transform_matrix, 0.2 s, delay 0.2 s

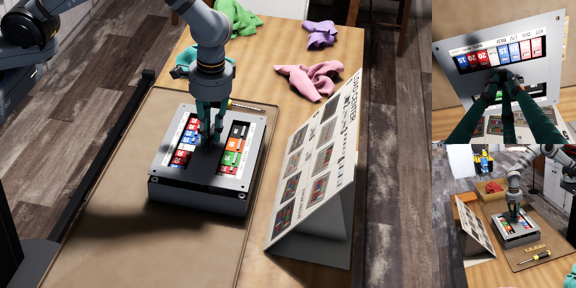R 608 105 957, 1 0 -100, -50 87 0, 22. Base. Camera 836 -934 1837, -15 75 -65, 97 22 3
matrix: -0.866 -0.500 0.005 0.608 -0.500 0.866 0.003 0.105 -0.006 0.000 -1.000 0.957; gripper: 0.022
base: 0.000 0.000 0.000

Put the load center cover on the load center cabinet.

matrix: -0.871 -0.492 0.005 0.608 -0.492 0.871 -0.005 0.104 -0.002 -0.007 -1.000 0.957; gripper: 0.000
